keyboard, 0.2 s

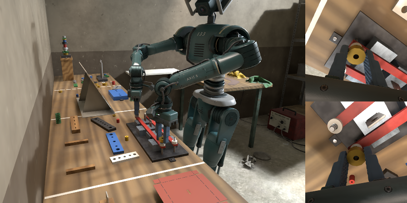R -78 411 1139, 0 100 0, -4 0 -100, 27. L 42 411 825, 0 100 0, -68 0 73, 27. Base. Camera 1344, 0 30 95, 100 -1 0

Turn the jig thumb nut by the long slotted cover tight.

R> e22 x27 L> e20 x27
